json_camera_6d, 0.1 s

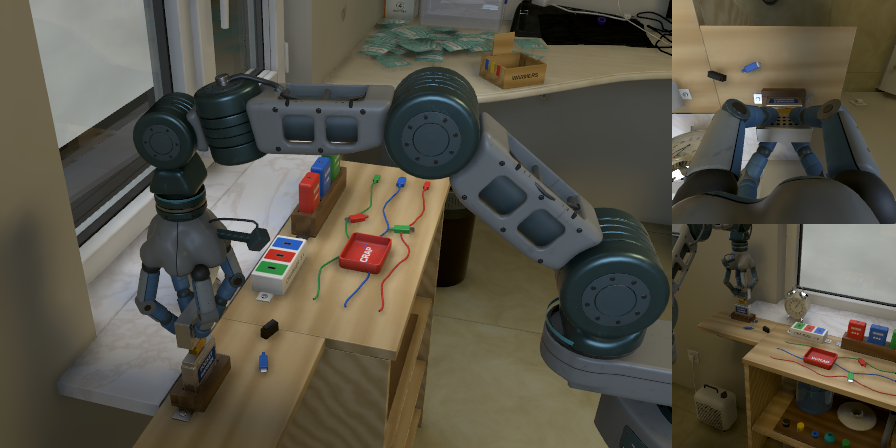R -185 121 922, -1 86 50, -87 24 -43, 29, tips 0 -23 156, 23 0 156, 0 24 156, -24 0 156. Camera 694, 1 -86 -50
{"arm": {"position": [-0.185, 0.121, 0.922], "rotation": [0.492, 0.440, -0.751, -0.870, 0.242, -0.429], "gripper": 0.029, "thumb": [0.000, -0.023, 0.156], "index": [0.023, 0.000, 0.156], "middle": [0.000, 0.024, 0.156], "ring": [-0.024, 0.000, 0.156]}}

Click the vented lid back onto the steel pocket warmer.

{"arm": {"position": [-0.185, 0.122, 0.923], "rotation": [0.492, 0.443, -0.750, -0.870, 0.239, -0.430], "gripper": 0.014, "thumb": [0.000, -0.004, 0.146], "index": [-0.005, 0.001, 0.139], "middle": [0.001, -0.005, 0.139], "ring": [0.006, 0.001, 0.138]}}
